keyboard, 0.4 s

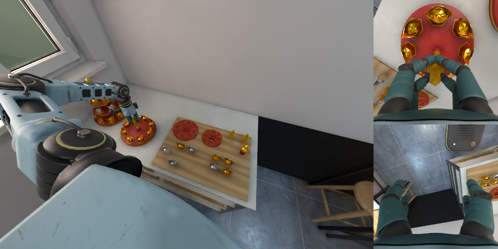R 444 331 -90, 0 100 1, -81 0 59, 112, tips 19 -66 131, 19 66 131, -19 66 131, -19 -66 131. L -312 577 478, 1 100 0, -42 1 91, 0, tips 19 5 131, 19 -8 131, -19 -9 131, -19 8 131. Base. Head 36 52. Camera 1452, 0 79 61, 100 0 0

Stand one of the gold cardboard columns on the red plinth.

L> a2 f8 w1 e1
